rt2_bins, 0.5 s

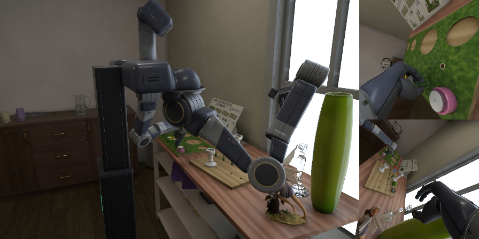R 477 -236 422, 40 23 -89, 20 92 33, 30, tips 14 24 125, 24 69 125, 7 69 125, -10 40 66, -22 39 60. L 356 591 51, -33 28 -90, -55 -83 -5, 3, tips 14 -37 124, 23 -56 125, 6 -54 125, -10 -43 56, -22 -41 51. Base. Camera -210 -929 638, 35 90 -25, 93 -36 -2

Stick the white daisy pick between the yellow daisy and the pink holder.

0 128 128 128 128 128 128 176 128 128 128 128 128 128 128 128 128 128 128 128 128 128 128 128 129 131 130 128 128 255 128 127 128 128 128 128 128 128 128 128 128 128 128 128 128 128 128 128
